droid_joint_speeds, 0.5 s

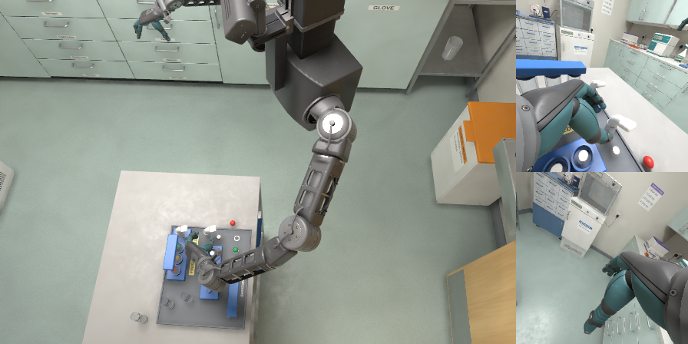R joints -40 50 60 134 50 -87 41, 348 -542 342, 6 1 -100, 80 -60 5, 96, tips 15 -12 123, 21 106 124, 4 106 125, -13 107 122. L joints 65 42 -103 56 -22 58 127, 531 205 84, -50 -51 -70, -71 71 0, 45, tips 15 -17 124, 23 -77 126, 6 -77 125, -10 -40 66. Torso joints 511. Camera 511 697 1570, -18 -38 -91, -88 48 -3

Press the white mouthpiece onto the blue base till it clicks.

[0.00, 0.00, 0.00, 0.00, 0.00, 0.00, 0.00, 0.00, 0.000, 0.000, 0.000, 0.000, 0.000, 0.000, 0.000, 0.000, 0.000, 0.000, 0.000, 0.000, -0.08, -0.06, 0.00, -0.02, 0.00, -0.05, -0.04, 0.58, -0.001, -0.003, 0.000, 0.000, 0.004, 0.000, 0.002, 0.002, 0.000, 0.000, 0.000, 0.000, 0.000]
